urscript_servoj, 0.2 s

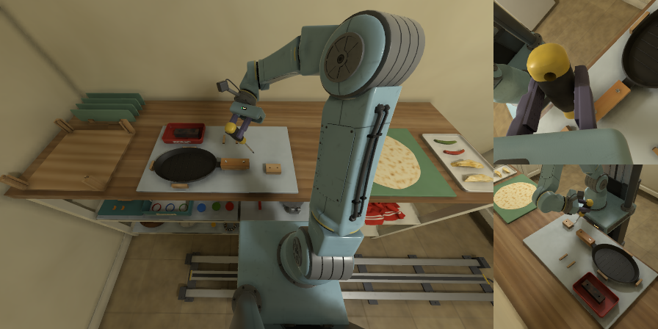R joints 0 26 25 102 -2 118 18, 372 238 232, -78 44 -45, 57 80 -20, 32. Torso joints 475. Camera 11 186 590, 55 0 -83, 1 -100 0
servoj([0.0064, 0.4602, 0.4444, 1.7801, -0.0392, 2.0619, 0.3202])
rq_move(141)
set_torso([0.475])

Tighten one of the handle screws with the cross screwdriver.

servoj([0.0988, 0.5677, 0.5959, 1.7351, -0.1533, 2.2706, 0.1363])
rq_move(255)
